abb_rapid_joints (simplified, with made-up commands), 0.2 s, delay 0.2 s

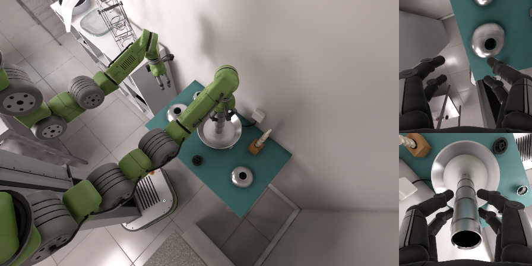R joints -17 52 18 36 131 134 -17, 664 -24 283, 0 0 -100, -96 27 0, 37, tips 18 -26 147, 18 26 147, -18 27 147, -18 -26 147. L joints 15 -11 90 24 134 129 -151, 513 312 235, 0 0 -100, 0 -100 0, 68, tips 18 42 147, 18 -42 147, -18 -42 147, -18 42 147. Torso joints 832. Base. Camera 424 -336 1065, 14 34 -93, 88 -47 -4
T_ROB_R: MoveAbsJ [-16.5,51.6,18.2,35.8,130.6,133.7,-17.3], v10, fine, tool0;
T_ROB_R: g_MoveTo 36.6;
T_ROB_R: Set_thumb [18.4,-26.2,146.9];
T_ROB_R: Set_index [18.4,26.3,146.7];
T_ROB_R: Set_middle [-18.4,26.6,146.9];
T_ROB_R: Set_ring [-18.4,-26.0,146.7];
T_ROB_L: MoveAbsJ [14.8,-11.5,90.3,24.0,133.8,128.8,-151.1], v10, fine, tool0;
T_ROB_L: g_MoveTo 68.3;
T_ROB_L: Set_thumb [18.4,42.5,147.0];
T_ROB_L: Set_index [18.4,-41.8,147.0];
T_ROB_L: Set_middle [-18.4,-41.8,147.0];
T_ROB_L: Set_ring [-18.4,41.9,147.0];
Set_torso [832.1];
Set_base [0.0,0.0,0.0];

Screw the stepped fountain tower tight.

T_ROB_R: MoveAbsJ [-16.5,49.8,25.2,28.5,133.3,129.9,-67.2], v150, fine, tool0;
T_ROB_R: g_MoveTo 36.2;
T_ROB_R: Set_thumb [18.0,-26.1,146.9];
T_ROB_R: Set_index [18.4,25.4,146.6];
T_ROB_R: Set_middle [-18.4,27.1,147.5];
T_ROB_R: Set_ring [-18.4,-26.4,147.3];
T_ROB_L: g_MoveTo 68.5;
T_ROB_L: Set_thumb [18.4,42.3,147.0];
T_ROB_L: Set_index [18.4,-42.2,147.0];
T_ROB_L: Set_middle [-18.4,-42.2,147.0];
T_ROB_L: Set_ring [-18.4,42.2,147.0];
Set_base [0.2,-0.1,0.0];
